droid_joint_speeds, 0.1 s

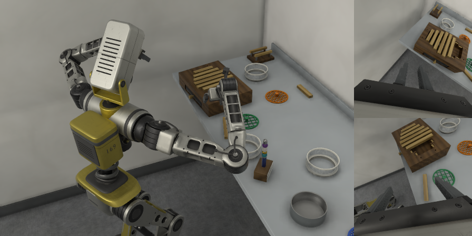R joints 62 72 -36 121 -79 74 -3, 425 -218 202, 41 54 -73, 77 -64 -4, 110. L joints 100 67 -67 127 -102 89 54, 442 241 250, 67 -6 -74, -9 -100 0, 26. Torso joints 363. Base. Camera -667 -1070 1174, 55 57 -61, 67 -74 -8

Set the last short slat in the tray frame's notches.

[0.44, 0.11, -0.64, -0.01, -0.28, -0.06, 0.26, 0.00, 0.05, -0.03, 0.03, -0.05, 0.05, 0.05, -0.03, 0.76, -0.025, 0.000, 0.000, 0.00]
